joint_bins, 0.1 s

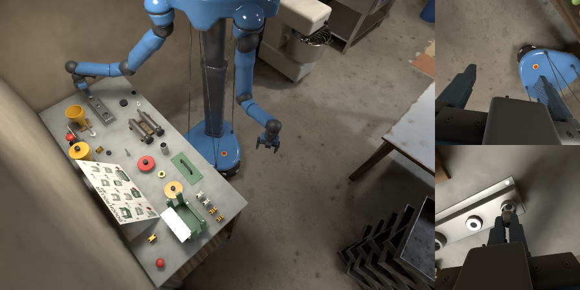R joints 73 37 61 0 -98 -25, 246 -759 111, -1 0 -100, -74 -67 1, 10. L joints 40 2 113 0 -115 -40, 351 441 109, 0 0 -100, 0 -100 0, 94. Torso joints 768. Base. Camera 1135 342 1380, -50 -12 -86, -26 97 1

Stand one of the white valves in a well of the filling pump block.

128 130 122 128 132 128 0 128 128 128 128 128 128 255 128 128 128 128
